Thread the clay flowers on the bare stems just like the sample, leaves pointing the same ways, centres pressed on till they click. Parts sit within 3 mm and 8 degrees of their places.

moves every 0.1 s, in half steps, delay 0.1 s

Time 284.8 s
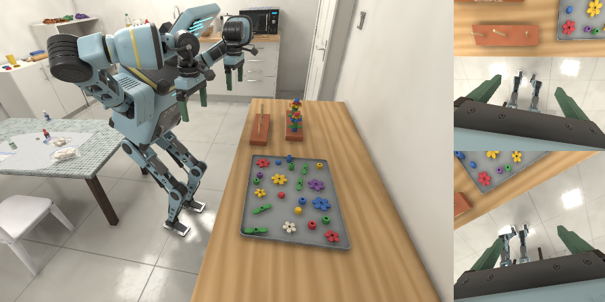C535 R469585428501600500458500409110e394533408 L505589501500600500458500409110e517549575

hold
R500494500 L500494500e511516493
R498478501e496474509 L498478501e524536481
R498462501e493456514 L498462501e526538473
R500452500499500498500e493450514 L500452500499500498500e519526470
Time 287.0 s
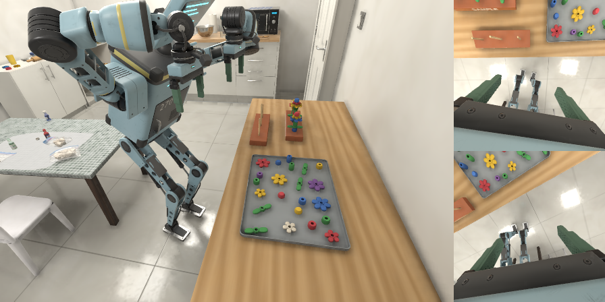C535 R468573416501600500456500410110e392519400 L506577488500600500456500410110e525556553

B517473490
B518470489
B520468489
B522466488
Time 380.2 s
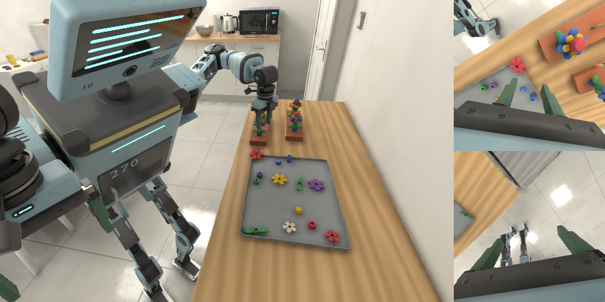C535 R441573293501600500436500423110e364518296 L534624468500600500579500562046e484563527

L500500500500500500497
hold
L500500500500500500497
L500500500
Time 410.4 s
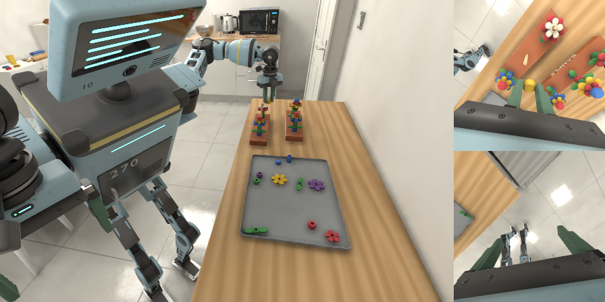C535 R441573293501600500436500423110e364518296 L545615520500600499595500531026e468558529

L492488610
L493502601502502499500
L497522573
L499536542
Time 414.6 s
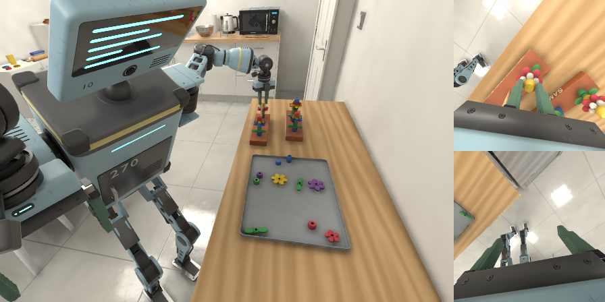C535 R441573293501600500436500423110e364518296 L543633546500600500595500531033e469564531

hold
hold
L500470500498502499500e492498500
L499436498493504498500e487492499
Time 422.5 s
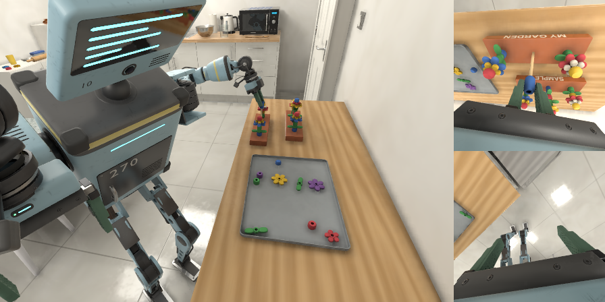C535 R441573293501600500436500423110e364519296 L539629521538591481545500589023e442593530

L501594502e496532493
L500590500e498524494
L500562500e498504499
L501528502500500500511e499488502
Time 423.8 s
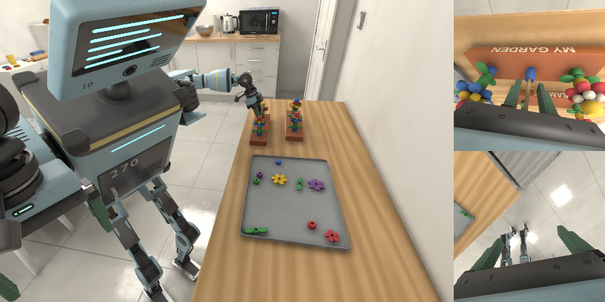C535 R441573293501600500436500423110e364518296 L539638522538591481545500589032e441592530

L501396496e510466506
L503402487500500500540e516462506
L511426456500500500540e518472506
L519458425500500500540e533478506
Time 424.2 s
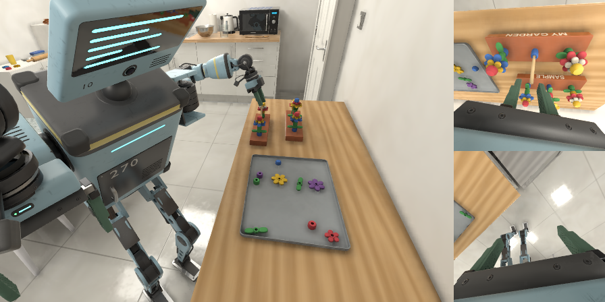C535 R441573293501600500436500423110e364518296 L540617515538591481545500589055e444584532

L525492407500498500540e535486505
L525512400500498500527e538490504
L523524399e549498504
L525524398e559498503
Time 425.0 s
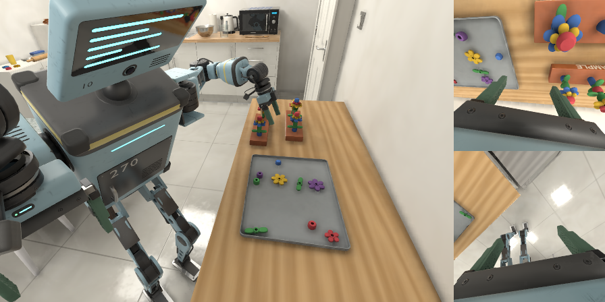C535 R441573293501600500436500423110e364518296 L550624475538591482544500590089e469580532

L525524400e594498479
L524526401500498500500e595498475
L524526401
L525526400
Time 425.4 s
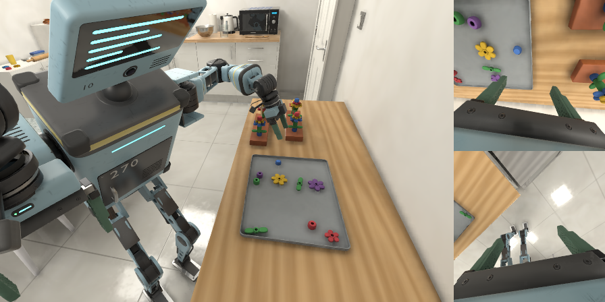C535 R441573293501600500436500423110e364518297 L556631451538591482543500590089e490579526

L525526400
L525524400498498501500
L524526401
L524528401500498500500
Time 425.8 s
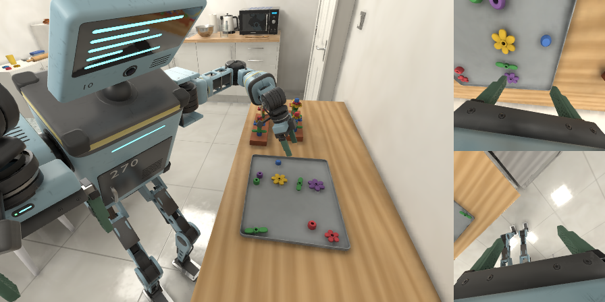C535 R441573293501600500436500423110e364518296 L561636432538591482542500591089e511580513

L522538410
L519550416
L514552445
L509546471e523506469
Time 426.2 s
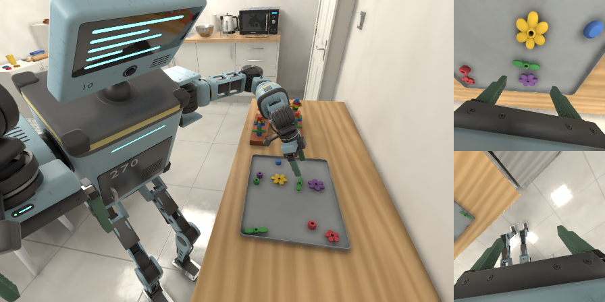C535 R441573293501600500436500423110e364518296 L565645415538591483541500591089e524583498

L502528491499498498500
hold
L498502501
hold
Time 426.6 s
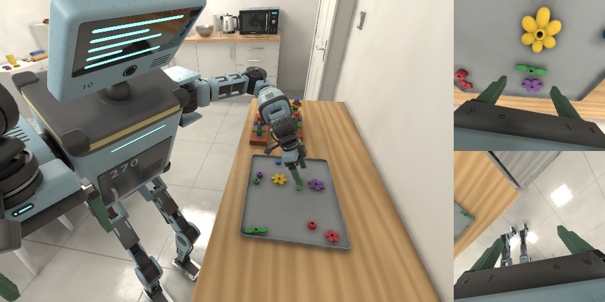C535 R441573293501600500436500423110e364518296 L565649414539591483541500591089e526583496

L502504499
L502532499500496500500
L502558499500494500500
L500554500
L500532500500498500500
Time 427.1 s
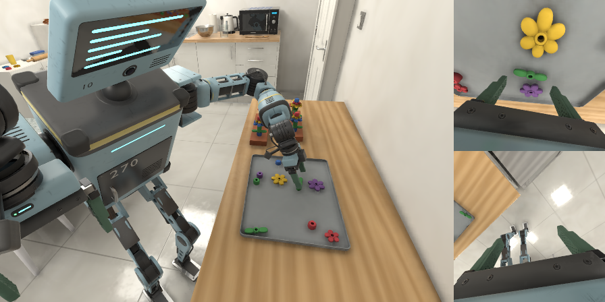C535 R441573293501600500436500423110e364518296 L565657413539591484538500592089e527585494

L500514500
hold
hold
L500500500500500500483
hold
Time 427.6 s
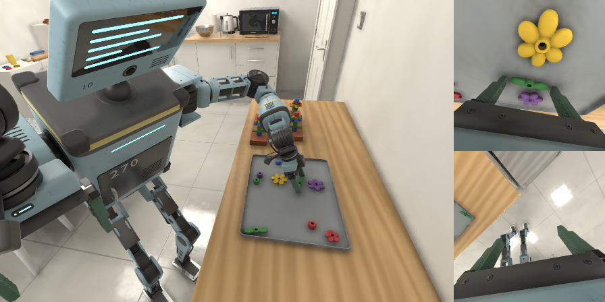C535 R441573293501600500436500423110e364518296 L565660413539591484538500593089e527586493

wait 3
L500500500500500500496
hold
hold
L499470504500508500508
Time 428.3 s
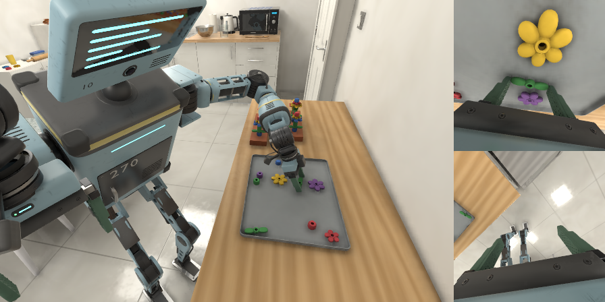C535 R441573293501600500436500423110e364518296 L565659413539591484538500592075e527586493

L499440511500516500500
L491426529498526501500
L487430551500534500500
L481442575500536500500
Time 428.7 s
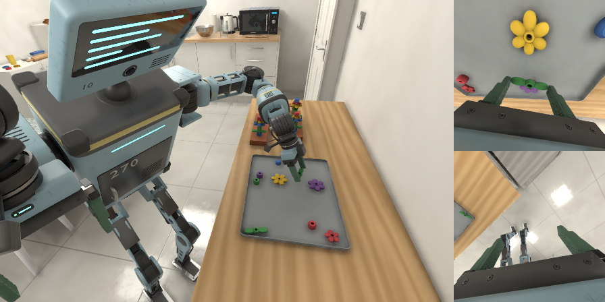C535 R441573293501600500436500423110e364518296 L564646420536591478554500584075e520582504

L476454591500536500500
L473464600500536500500e402490584
L474468604500534500500e398496570
L473470602500532500500e401498557
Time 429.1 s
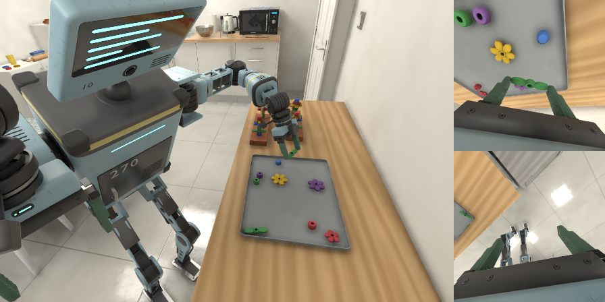C535 R441573293501600500436500423110e364518296 L558637440529591469573500568075e500579521

L474470604500532500500e401500549
L472470605500534500500e410502536
L473468602500534500500e418504528
L473470602502534499500e427506521
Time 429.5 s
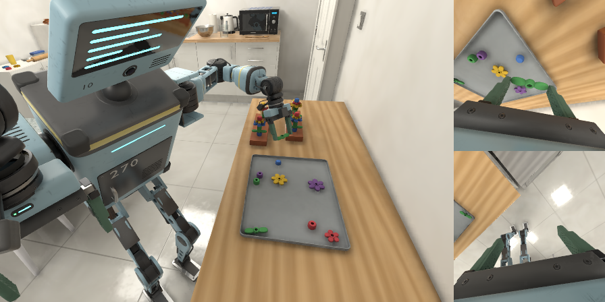C535 R441573293501600500436500423110e364518296 L553630463521590462587500549075e480580530

L474470604502534499500e440508514
L474468604500534500500e449508509
L472470605501534502500e460506506
L473470602502534499500e468502504
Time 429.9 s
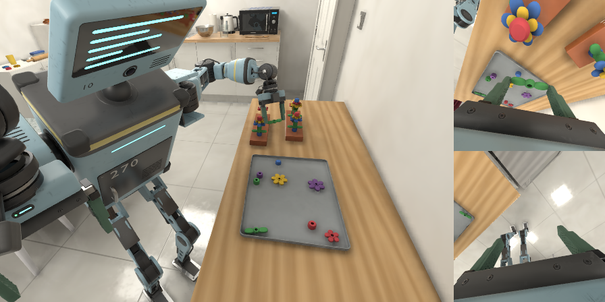C535 R441573293501600500436500423110e364519296 L547624485511590459597500526075e468581532

L475470602502534499500e482496503
L473470602502534499500e488496501
L474470604502532499500e498496501
L474476604502534499500e500480500
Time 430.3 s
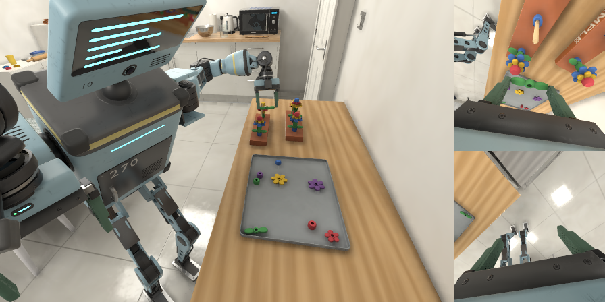C535 R441573293501600500436500423110e364519296 L540616510500590457600500499075e464581532

L476480597500534500500e506452498
L481494575502530501500e510448497
L488506549502522499500e512460497
L496508524502512499500
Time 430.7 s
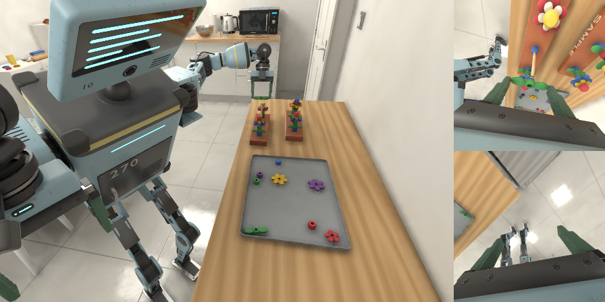C535 R441573293501600500436500423110e364518296 L537615523492590458598500481075e466572532

hold
hold
hold
L505504486
L508508477
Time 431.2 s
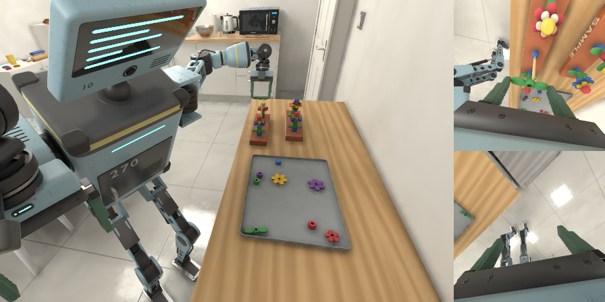C535 R441573293501600500436500423110e364518296 L537616524491591459598500479075e466571532

L509510479
L505512488
L503520495500498500500
L501532498
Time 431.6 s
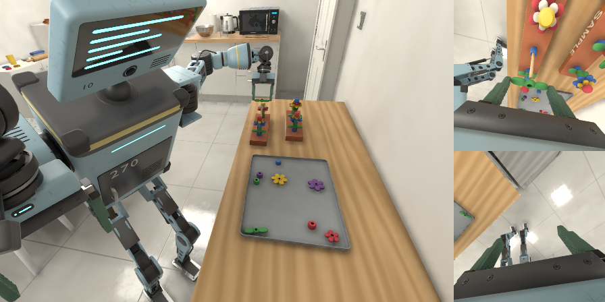C535 R441573293501600500436500423110e364518296 L538618521491591459598500479075e467572532

L500560500
L500588500e501530502
L502600499
L502596499
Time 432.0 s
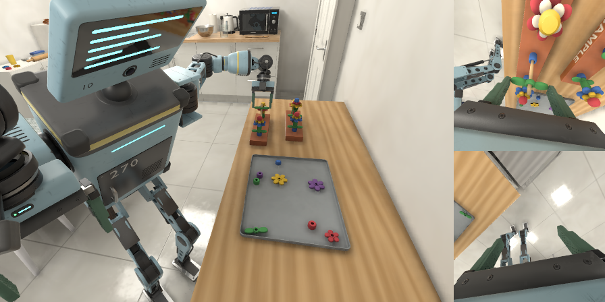C535 R441573293501600500436500423110e364518296 L538636520491591459598500480075e467577532

L500564500
L500526500500500500510
hold
L500500500
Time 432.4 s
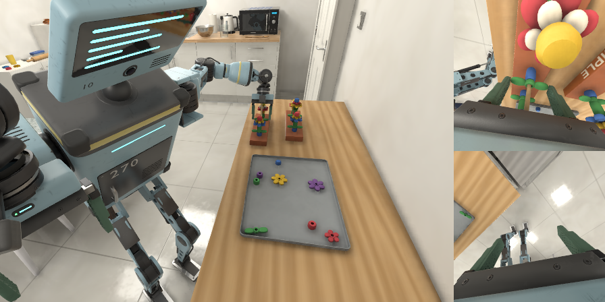C535 R441573293501600500436500423110e364518296 L538644520491591458598500480085e468579532

hold
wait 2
L500468500
L500432500e490484501
L498408501e490480501
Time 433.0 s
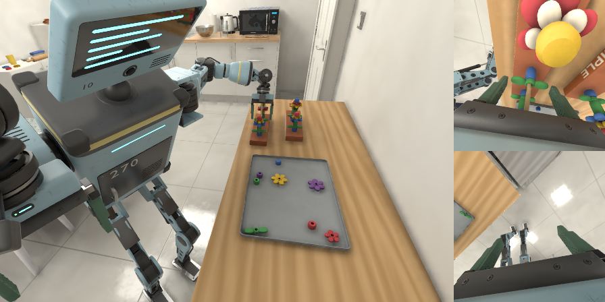C535 R441573293501600500436500423110e364518296 L538640520491591458598500480085e467577532

L499398496e494476500
L504402476504494499500
L508420452508490500460
L511456423510488499460
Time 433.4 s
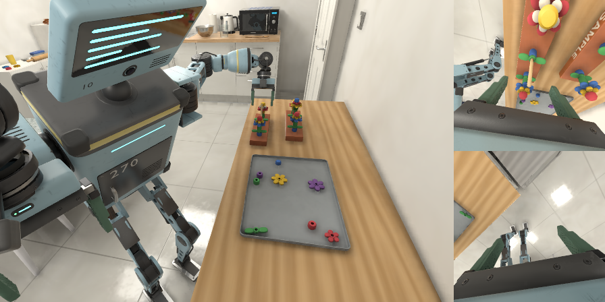C535 R441573293501600500436500423110e364518296 L539617516494592461599500484083e466571532

L514490403508488500460
L516510395506490498472e516498498
L518520394506490498500e528504497
L518522394508490500500
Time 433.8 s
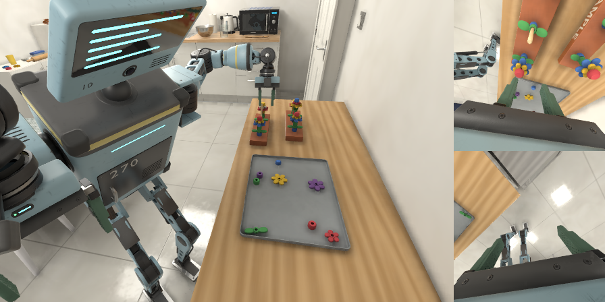C535 R441573293501600500436500423110e364518296 L542618494497594467600500492040e469570531

L516522395508490500500
L516522395506492500500
L516522395506490500500
L516522395506490500500e571512479
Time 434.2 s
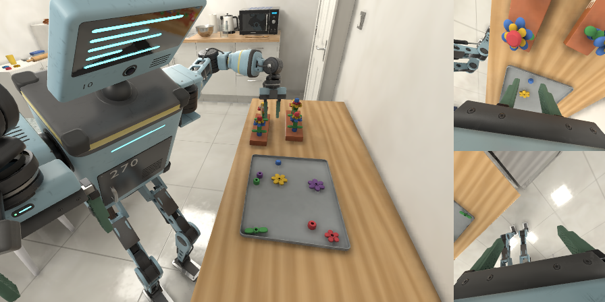C535 R441573293501600500436500423110e364518296 L546623471499596472600501499040e481568528

L516520396506490498500
L516520396506490498500
L516522395508490500500
L516522396509490502500
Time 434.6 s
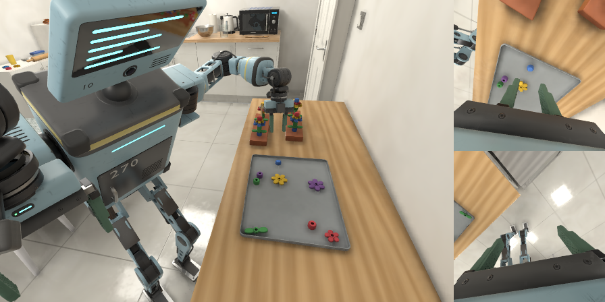C535 R441573293501600500436500423110e364518296 L548627452501597477600500505040e499572521

L518522394506490500500
L518522394506490500500
L516522395508490500500
L516520395508490500500
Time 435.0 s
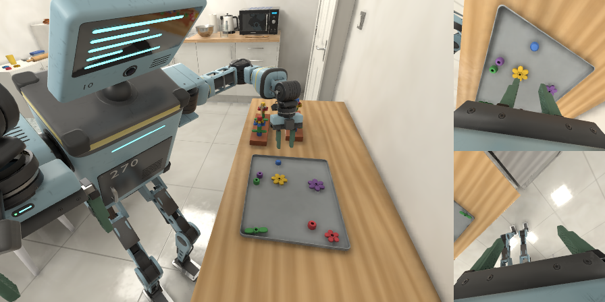C535 R441573293501600500436500423110e364518296 L552632426502599483599500513040e518581505

L516522396506490500500e570534405
L516522396507492502500e562530399
L516520396507492502500e554526397
L516522395506490500500
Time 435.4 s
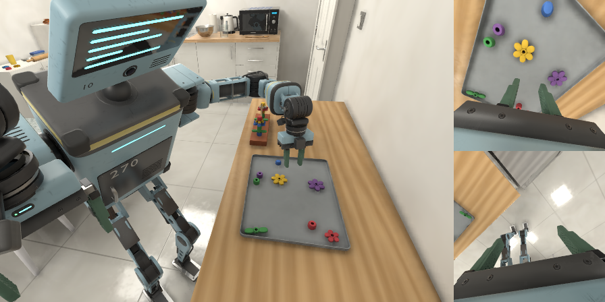C535 R441573293501600500436500423110e364518296 L555636407501599488598501519040e532588483

L518522396508490500500
L516520396508490500500
L516522395507490502500
L516526396507490502500
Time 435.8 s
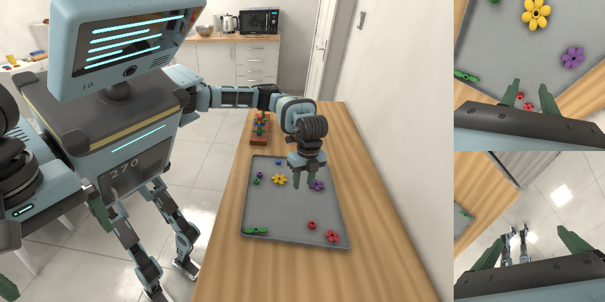C535 R441573293501600500436500423110e364518296 L559641384501600494596500526040e538592458

L514532403506492500500
L512538427506492500500
L507538455504494501500
L506524482502496499500
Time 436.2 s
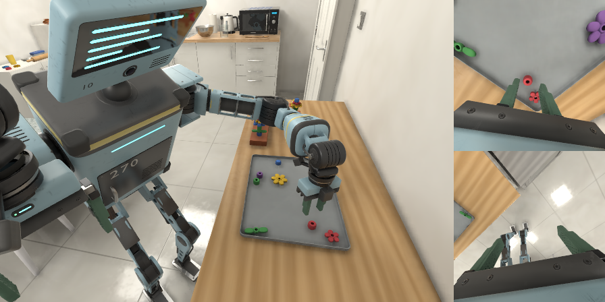C535 R441573293501600500436500423110e364518296 L561649365500600500595500533040e538595439

hold
L500500500
hold
L500504500
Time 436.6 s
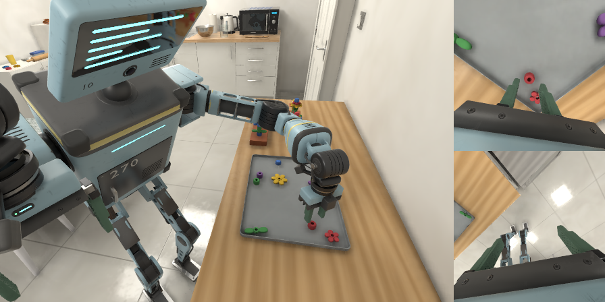C535 R441573293501600500436500423110e364518296 L561650365500600500594500533040e538596438

L501528502
L501552502
L501550502
L500532500
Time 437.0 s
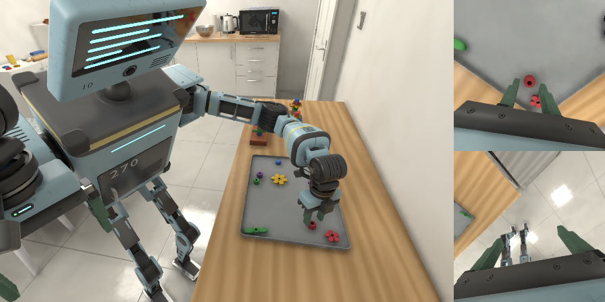C535 R441573293501600500436500423110e364518296 L562657365500600500594500533040e537599438

L500514500
hold
hold
L500500500500500500483
